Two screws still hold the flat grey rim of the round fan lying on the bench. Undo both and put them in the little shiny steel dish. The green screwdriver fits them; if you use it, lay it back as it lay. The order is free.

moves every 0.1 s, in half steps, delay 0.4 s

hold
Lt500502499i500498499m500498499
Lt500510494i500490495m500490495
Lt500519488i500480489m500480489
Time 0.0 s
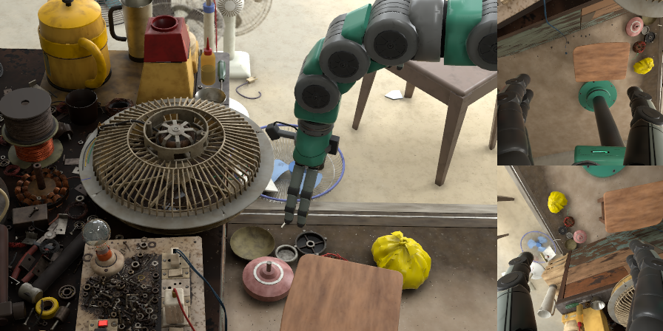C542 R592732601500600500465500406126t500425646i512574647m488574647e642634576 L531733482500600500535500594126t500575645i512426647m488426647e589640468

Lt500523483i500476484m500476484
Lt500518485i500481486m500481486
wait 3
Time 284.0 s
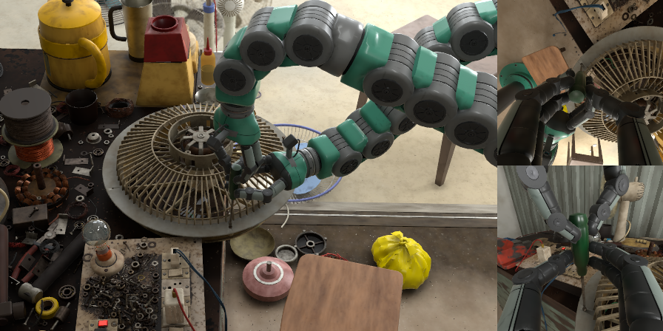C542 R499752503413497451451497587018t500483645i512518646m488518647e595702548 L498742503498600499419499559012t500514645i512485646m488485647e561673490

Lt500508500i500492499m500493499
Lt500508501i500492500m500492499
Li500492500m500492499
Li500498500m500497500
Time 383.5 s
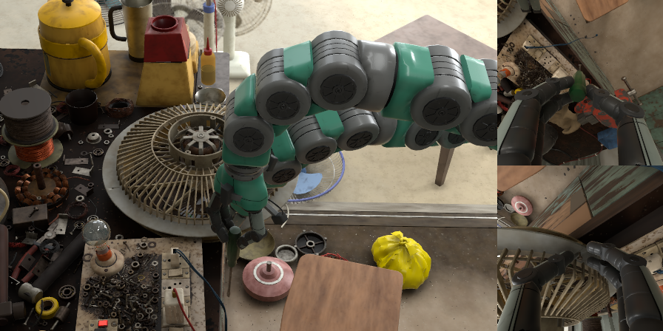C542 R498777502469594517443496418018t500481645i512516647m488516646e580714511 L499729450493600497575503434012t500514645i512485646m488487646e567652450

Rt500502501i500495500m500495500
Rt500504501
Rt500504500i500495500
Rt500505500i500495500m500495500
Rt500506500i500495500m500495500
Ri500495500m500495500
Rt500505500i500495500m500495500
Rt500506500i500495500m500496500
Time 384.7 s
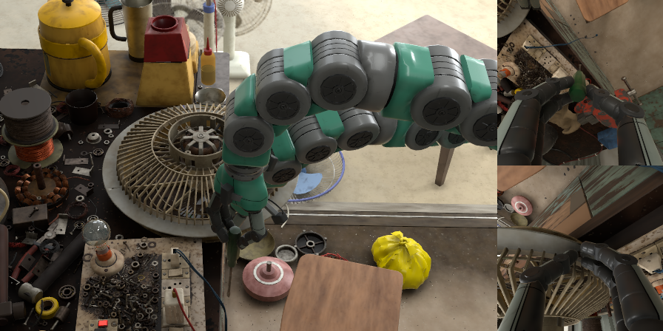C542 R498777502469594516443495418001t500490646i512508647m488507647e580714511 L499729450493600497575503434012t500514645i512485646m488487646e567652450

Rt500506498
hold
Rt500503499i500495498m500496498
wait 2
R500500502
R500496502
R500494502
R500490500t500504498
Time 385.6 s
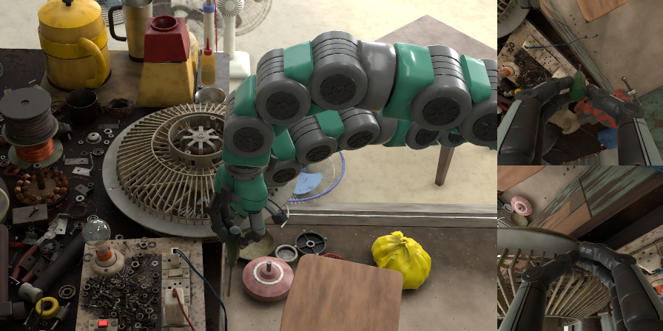C542 R498777502469594516443495418000t500491645i512507647m488506646e580713511 L499729450493600497575503434012t500514645i512485646m488487646e567652450

R500486500t500503499i500499500m500498500e501490496
R500482500e503474495
R504480501t500503499i500498499m500498499e505460495
R507478503t500504499i500497499m500497499e507458497
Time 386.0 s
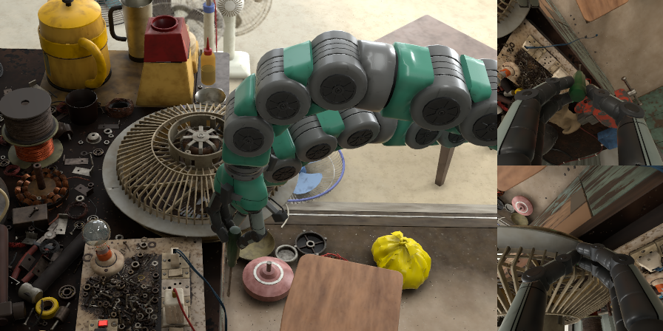C542 R498776502469594517443496418000t500493644i512504645m488505646e580713510 L499729450493600497575503434012t500514645i512485646m488487646e567652450

R506482501t500505498m500496499e506470499
Rt500506497i500496498m500496498e502490498
Rm500495498
R500502500
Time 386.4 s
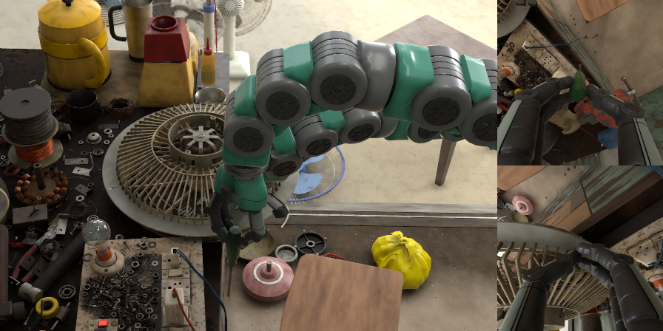C542 R499772502469594517443496418000t500494644i512504645m488504645e581706510 L499729450493600497575503434012t500514645i512485646m488487646e567652450

Rt500500501i500500501m500500501
hold
Rt500499500i500501500m500501500
Rt500496500i500504500m500504500
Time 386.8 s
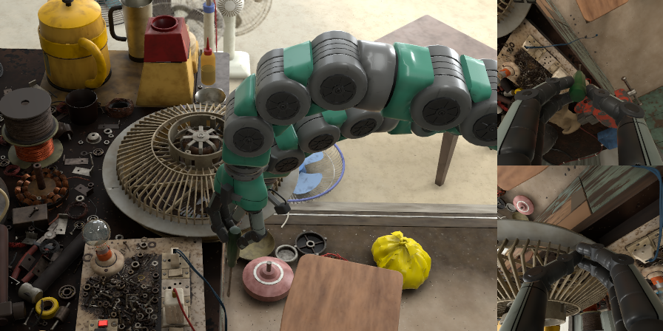C542 R499771502469594517443496418000t500494645i512504646m488504646e581705510 L499729450493600497575503434012t500514645i512485646m488487646e567652450

Rt500492500i500509500m500509500
Rt500491501i500510501m500510501
hold
Rm500504500
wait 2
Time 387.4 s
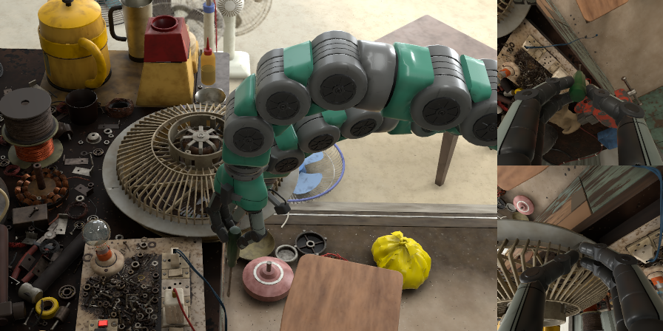C542 R499771502469594517443496418006t500487645i512511646m488511646e581705510 L499729450493600497575503434012t500514645i512485646m488487646e567652450

R500500500494506499500
R498502502486514499500
R497504505471528497500
R495506505457542496500
R494508503455544496500
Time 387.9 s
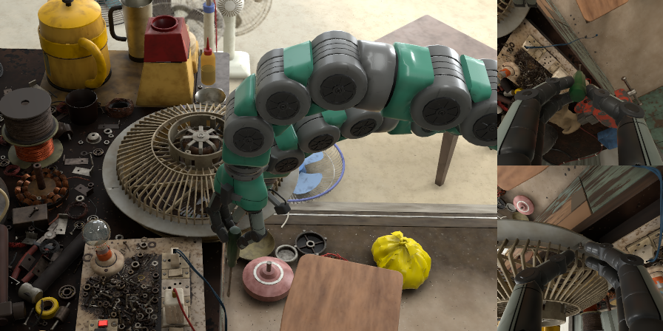C542 R499771502469594516442495419013t500484646i512515647m488515646e581705510 L499729450493600497575503434012t500514645i512485646m488487646e567652450

R496510501467534496500
R496512501481518495500
R496512499
R496514503
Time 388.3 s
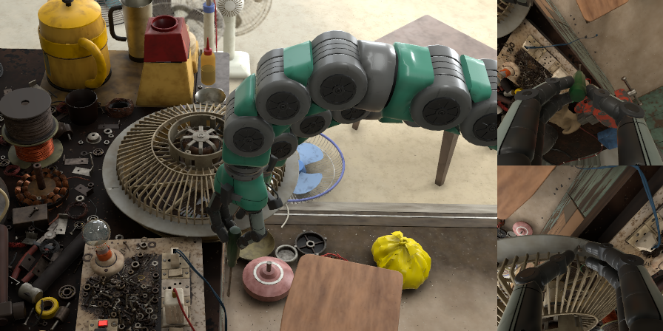C542 R498773502473596499423478440013t500484646i512515647m488515646e578704519 L499729450493600498575504434012t500514645i512485646m488487646e567652450

R498512498
hold
R500502500
hold
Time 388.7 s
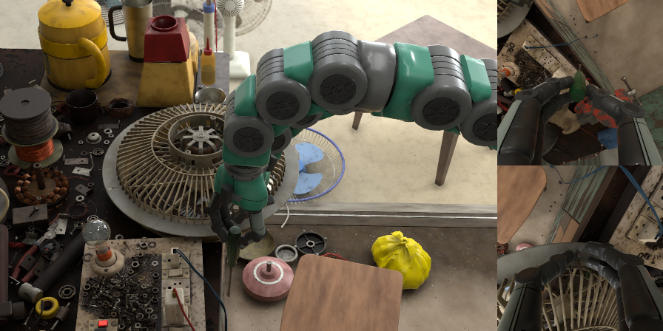C542 R498775502475596493418475448013t500484646i512515647m488515646e577707521 L499729450493600497575503434012t500514645i512485646m488487646e567652450

hold
hold
R500504500
R500506500
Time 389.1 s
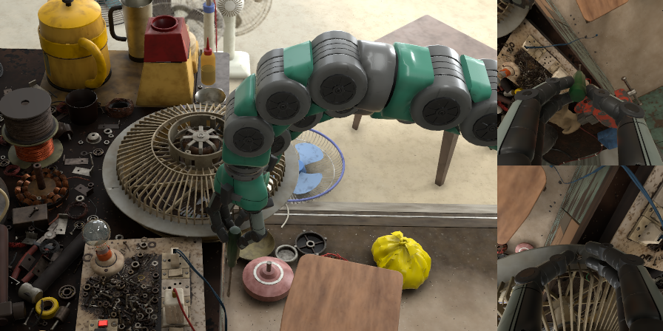C542 R498776502474596492419474448013t500484646i512515647m488515646e577707522 L499729450493600497575503434012t500514645i512485646m488487646e567652450

R500508502
R500508502
hold
hold
Rt500501501i500497500m500498500
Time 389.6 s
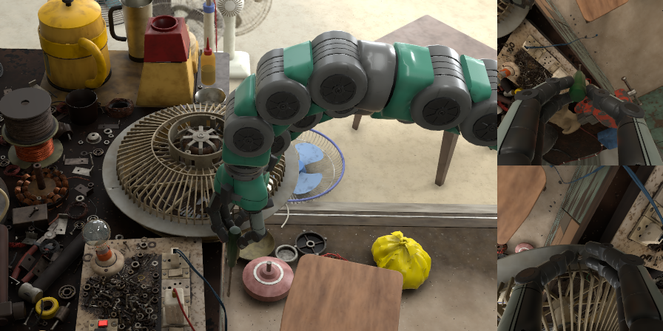C542 R498777502475596492419474448013t500484645i512515647m488515646e577707522 L499729450493600497575503434012t500514645i512485646m488487646e567652450

Rt500504501i500495500m500495500
R500506498i500495500
Rt500504500i500494500m500495500
Rt500505500i500494500m500495500
Rt500500501i500494500m500495500
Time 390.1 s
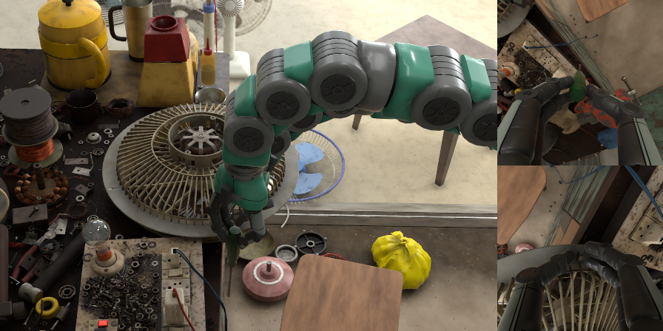C542 R498777502475596493419475448009t500487645i512513647m488513646e577707522 L499729450493600497575503434012t500514645i512485646m488487646e567652450

Rt500501499i500499499m500499499
Rt500504498i500498498m500497498
Rt500507496i500497497m500495497
Rt500508497i500496498
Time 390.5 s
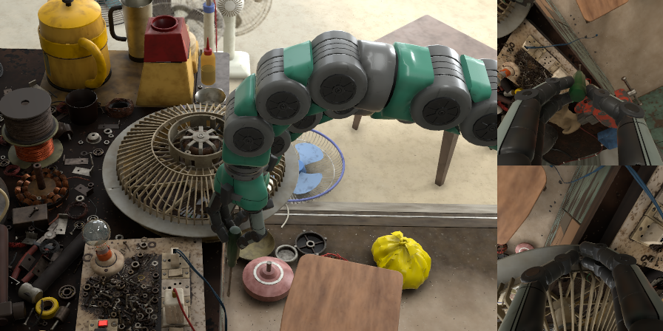C542 R498777502475596493419474448000t500491646i512506647m488509647e577707522 L499729450493600497575503434012t500514645i512485646m488487646e567652450

Rt500507497m500494498
hold
hold
hold
hold
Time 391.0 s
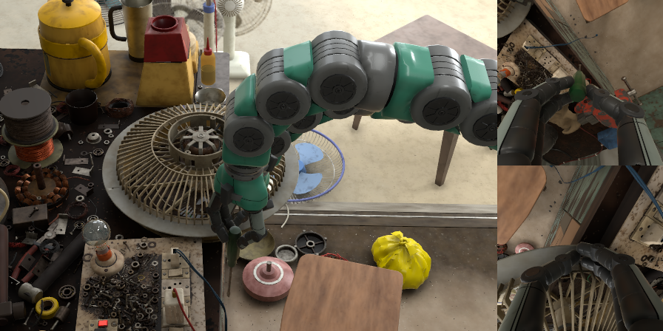C542 R498777502475596493419474448000t500492644i512503644m488508646e577707522 L499729450493600497575503434012t500514645i512485646m488487646e567652450

hold
R500500498
R500496498
R500494498
R500492500
R500490500t500502499i500500501m500498499
R500490500t500502500
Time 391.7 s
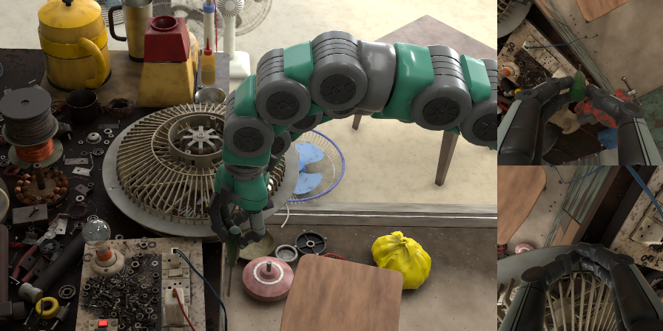C542 R498777502475596493419474448000t500492644i512503645m488508646e577707522 L499729450493600497575503434012t500514645i512485646m488487646e567652450

Ri500499500m500499500
Rt500504499i500497499m500498500
Rt500505498i500496498m500497499
Rt500506497i500495498m500496498
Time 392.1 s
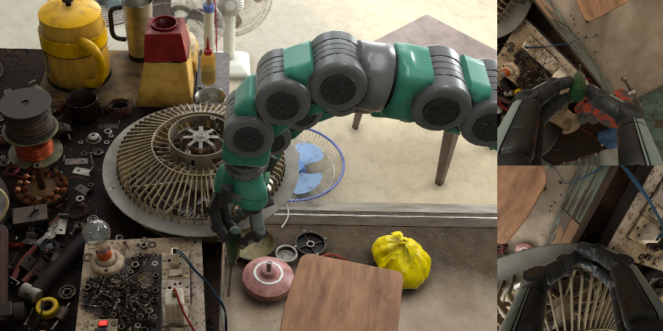C542 R498775502475596493419475448000t500494644i512504646m488505645e577706522 L499729450493600497575503434012t500514645i512485646m488487646e567652450

Rm500496498
Rt500505498
Rt500503499i500497499m500498500
Rt500501500i500499500m500499500
Rt500497500i500503500m500503500
Rt500492501i500509501m500508501
Rt500490501i500511501m500510501
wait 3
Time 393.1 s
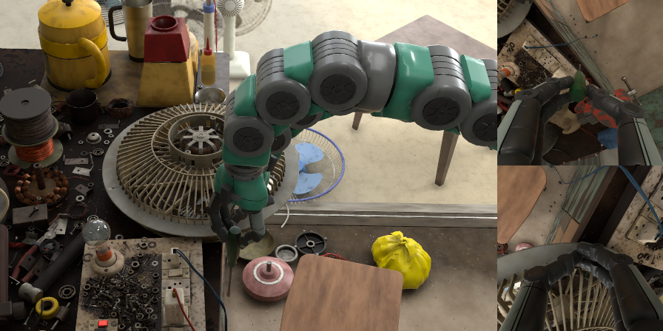C542 R498775502475596493419474448000t500492644i512506646m488507645e577706522 L499729450493600497575503434012t500514645i512485646m488487646e567652450

R504492501
R509482502498502500500t500497500i500503500m500503500
R518474507496504503500t500492500i500508500m500508500
R525470512494506503500t500491500i500508500m500508500e528424527
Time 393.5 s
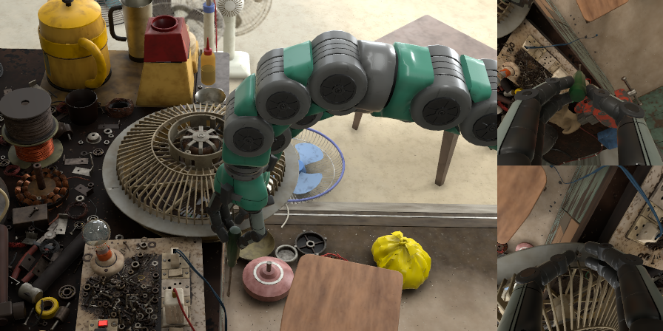C542 R498775502475596493419474448012t500485645i512514647m488514647e577706522 L499729450493600497575503434012t500514645i512485646m488487646e567652450

R530470517493508503500t500494500e531430537 L500500502
R531476525487512505500i500503500m500503500e538434540 L504500509
R538484527483516505500e543434535 L507500517500502500500
R539484533483518507500e549438534 L510498522500504500500
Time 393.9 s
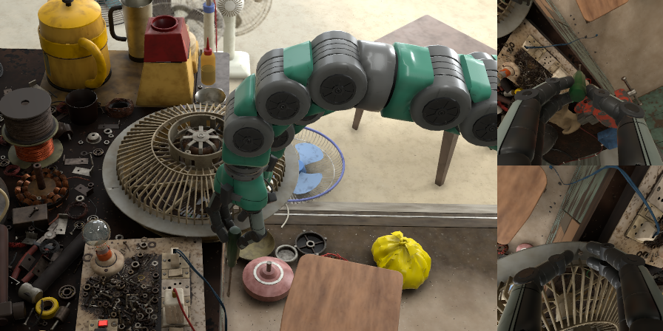C542 R500771503473596491418472450022t500480645i512519647m488519647e581694524 L499729450493600498575503434012t500514645i512485646m488487646e567652450

R539486533483516507500e548448528 L510498522500504500500
R544488537479518506500e550450527 L515498536500504500500
R551484543475522507500e556446528 L523498557500508500500
R554484549471524509500e559448532 L530498572502510500500
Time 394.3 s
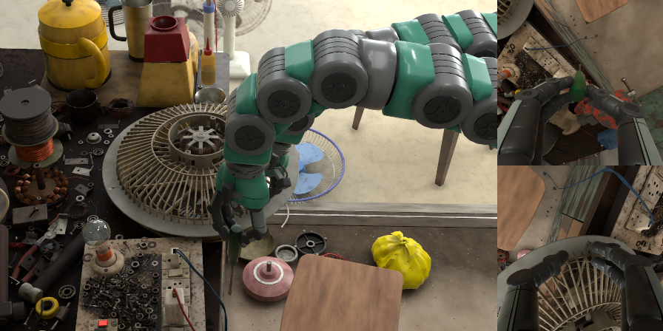C542 R507767508468593485415464461030t500476645i512523647m488523647e590681531 L500729452493600498575503434012t500514645i512485646m488487646e568651452

R559484554469526510500e557452542 L535498579502510500500t500481491i500518492
R564480557465528509500e557454563 L539496586502512500500t500478489i500521490m500516493
R568480560463528507500e557462587 L540496596500512500500t500475487i500522489m500518492
R571480562458528506500e558474615 L542498602500514500500i500523489
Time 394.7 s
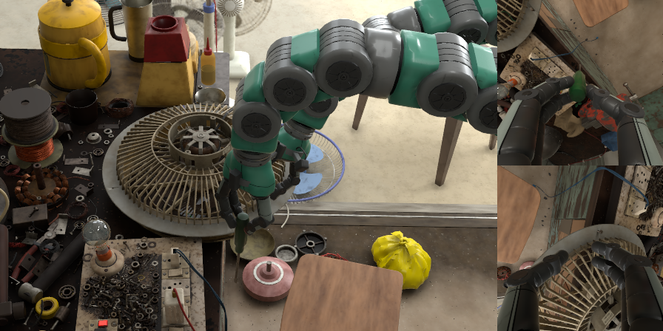C542 R516764516458588476414454480030t500476645i512523647m488523647e602670537 L504728461493600498572504430012t500514645i512485646m488487646e572648458

R570482568454526507500e562492637 L544496606502514500500t500479490i500519491m500514494
R558488579447524508500e555520654 L547494611502516500500t500482492i500517493m500512495
R536494595441522509500e547552672 L550494615502516500500t500479490i500519491m500514494
R516500607437520512500e535578677 L551496619502516500500t500482492i500517493m500512495
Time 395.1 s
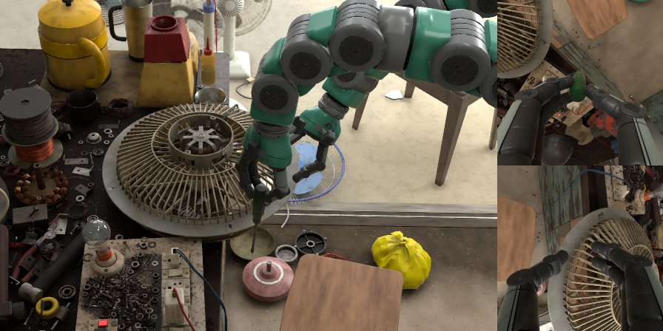C542 R530760528446576464417445510030t500476645i512523647m488523647e614662556 L512728479493600499566504425011t500514645i512485646m488487646e578645469

R504504617436518514500 L551498621502516498500t500479490i500519491m500514494
R499508622434514515500 L549498619502516498500t500477488i500521490m500516493
R499508624432510515500 L547498617502516500500t500474486i500523489m500518492
R500510620432506515500 L536500615502520500500t500477488i500521490m500516493
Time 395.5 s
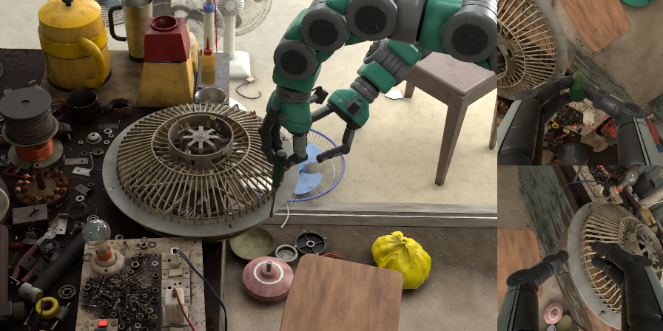C542 R541758547432552448427453549030t500476645i512523647m488523647e626671590 L524727506492600501556505417012t500514645i512485646m488487646e586642483

R500510606436502514500 L521504612502522500500t500481491i500518492m500513494
R489510573451500509500 L502508609504526501500t500480490i500519491m500514494
R478508533469500506500 L493510605504530501500t500477488i500521490m500516493
R474504501485500505500 L489514604504530501500t500474487i500523489m500518492
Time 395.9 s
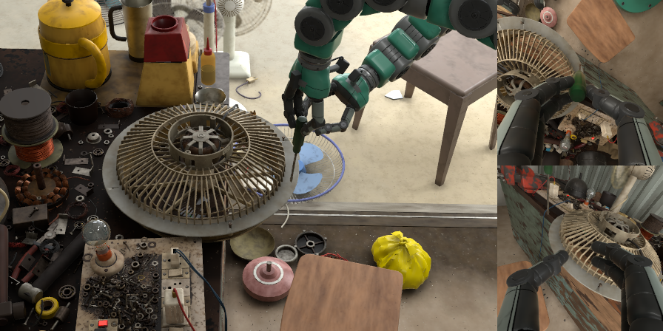C542 R541758568424523439435471570030t500476645i512523647m488523647e629693617 L532727527493600502547505412011t500514645i512485646m488487646e592644498

R478502490 L489514604502530502500
R488502490 L488516596503528504500
L488516579505524503500
L487518551505516503500
